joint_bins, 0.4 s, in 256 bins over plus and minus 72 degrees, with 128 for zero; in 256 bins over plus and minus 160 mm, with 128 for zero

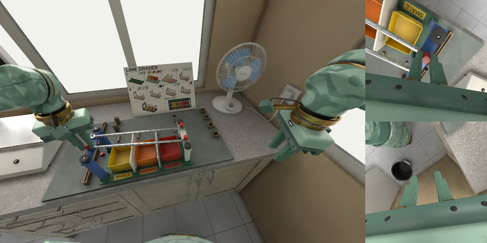R joints 97 65 -78 134 -122 124 125, 330 -254 234, 1 0 -100, 99 -14 1, 31. L joints 114 76 -104 128 132 -111 118, 348 331 200, 0 0 -100, -51 86 0, 15. Torso joints 403. Base. Camera 128 4 533, 72 3 -70, 4 -100 0

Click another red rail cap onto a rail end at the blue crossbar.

128 128 128 128 128 128 128 72 128 128 128 128 128 128 128 66 128 128 128 128
